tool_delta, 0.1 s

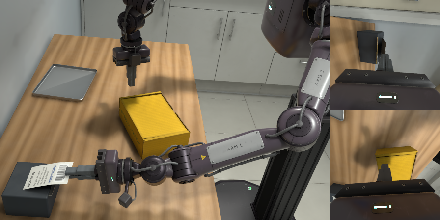R -51 639 1032, 5 99 -10, 92 0 40, 0. L -170 677 641, -99 13 0, -13 -99 0, 0. Base. Camera 784, 6 58 81, 100 -10 0

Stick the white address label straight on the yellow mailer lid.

R498503498500500500501 L473524456501505499500 B500500500
